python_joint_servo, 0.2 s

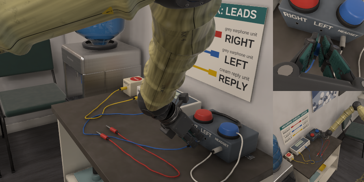R joints 123 50 24 107 39 43 111, 824 -463 56, 64 -25 -72, -39 -92 -2, 13. Torso joints 637. Camera 112 -747 516, 76 53 -38, 58 -81 1
arm.servo_j([2.143, 0.864, 0.413, 1.871, 0.680, 0.753, 1.932])
arm.gripper.move(0.013)
torso.move(0.637)

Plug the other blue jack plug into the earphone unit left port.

arm.servo_j([2.143, 0.865, 0.410, 1.858, 0.681, 0.729, 1.914])
arm.gripper.move(0.000)
